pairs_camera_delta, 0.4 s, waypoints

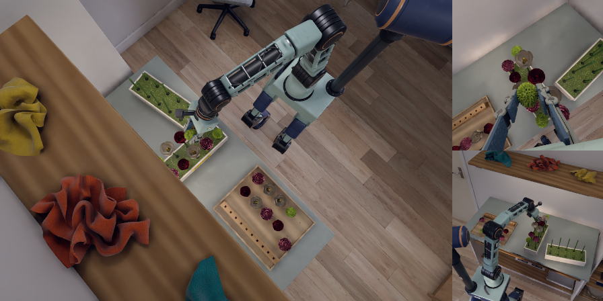R -134 -62 937, -38 34 86, -41 -89 17, 40. Base. Camera 1260, 0 -18 -98

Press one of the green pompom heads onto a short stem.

position x=-79 y=-127 z=+28 rotation rx=+0.4 ry=+1.9 rz=+11.0 grip=-2 | base forward=+0 left=+0 turn_left=+0.0
